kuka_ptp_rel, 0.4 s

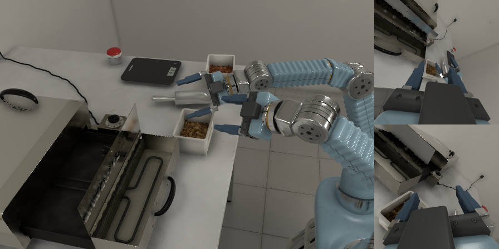R joints -48 24 -27 72 -15 18 -36, 679 -5 1020, 91 34 -24, 41 -62 67, 94. L joints -24 2 0 61 -8 57 27, 536 173 1131, 83 -39 -39, -10 -80 59, 60. Torso joints 252. Camera 450 804 1668, 20 -72 -67, -97 -23 -5

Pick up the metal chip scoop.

R: PTP_REL {A1 -0.76, A2 -0.18, A3 -6.15, A4 -2.00, A5 5.58, A6 7.57, A7 7.34}
L: PTP_REL {A1 -0.42, A2 1.99, A3 0.85, A4 -3.06, A5 4.96, A6 0.20, A7 2.93}
